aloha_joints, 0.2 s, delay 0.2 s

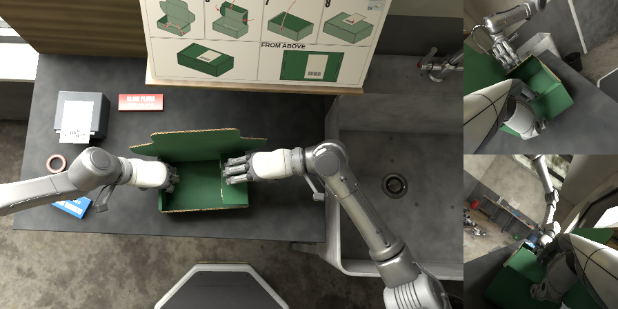R joints 23 30 -30 93 101 -66 -71, 524 -53 94, -5 54 -84, -6 84 54, 48, tips 13 19 134, 25 83 135, 6 83 135, -11 83 131. L joints 60 52 -112 87 -16 18 66, 515 156 23, 1 -7 -100, -5 100 -7, 3, tips 17 -42 132, 29 -61 135, 6 -61 134, -11 -61 131. Torso joints 863. Base. Camera 381 -25 1079, 20 0 -98, 1 -100 1
[1.050, 0.900, -1.958, 1.514, -0.273, 0.307, 1.158, 0.03, 0.017, -0.042, 0.132, 0.029, -0.061, 0.135, 0.006, -0.061, 0.134, -0.011, -0.061, 0.131, 0.396, 0.516, -0.519, 1.624, 1.762, -1.146, -1.243, 0.46, 0.013, 0.019, 0.134, 0.025, 0.083, 0.135, 0.006, 0.083, 0.135, -0.011, 0.083, 0.131, 0.863, 0.000, 0.000, 0.000]

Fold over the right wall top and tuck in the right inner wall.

[1.037, 0.889, -1.954, 1.495, -0.271, 0.313, 1.148, 0.00, 0.021, -0.076, 0.115, 0.022, -0.041, 0.126, 0.006, -0.052, 0.130, -0.011, -0.057, 0.129, 0.459, 0.539, -0.678, 1.723, 1.466, -1.103, -0.990, 0.44, 0.013, 0.020, 0.134, 0.025, 0.083, 0.135, 0.007, 0.082, 0.135, -0.011, 0.083, 0.131, 0.862, 0.000, 0.000, 0.000]
